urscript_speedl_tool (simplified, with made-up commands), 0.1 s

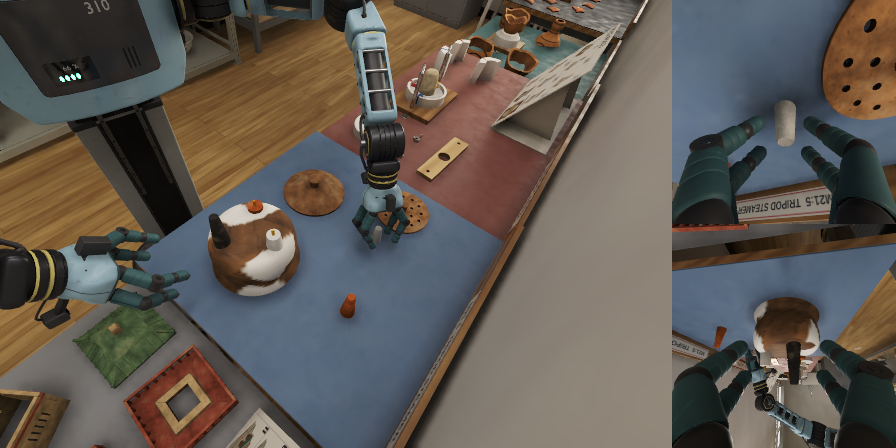R -238 470 245, 52 70 49, -70 2 71, 74, tips 19 -45 131, 19 45 131, -19 45 131, -19 -45 131. L 150 600 409, 12 93 -35, 95 0 33, 39, tips 19 28 131, 19 -28 131, -19 -27 131, -19 28 131. Camera 1436, 7 81 59, 100 -8 0

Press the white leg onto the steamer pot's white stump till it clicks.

right: speedl(in_tool([0.000, 0.000, 0.000, 0.00, 0.00, 0.00]), a=5)
right: rq_move(86)
right: set_thumb([0.000, 0.000, 0.000])
right: set_index([0.000, 0.000, 0.000])
right: set_middle([0.000, 0.000, 0.000])
right: set_ring([0.000, 0.000, 0.000])
left: speedl(in_tool([0.000, 0.000, 0.000, 0.00, 0.00, 0.00]), a=5)
left: rq_move(165)
left: set_thumb([0.000, 0.000, 0.000])
left: set_index([0.000, 0.000, 0.000])
left: set_middle([0.000, 0.000, 0.000])
left: set_ring([0.000, 0.000, 0.000])
